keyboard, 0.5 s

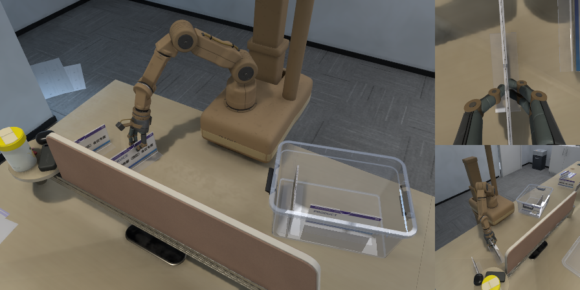R -296 869 854, -24 94 -24, -71 0 70, 0, tips 0 -8 121, 10 5 122, -10 5 122. Camera 949, -1 71 70, 100 1 0

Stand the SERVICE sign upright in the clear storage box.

> d40 f1 w40
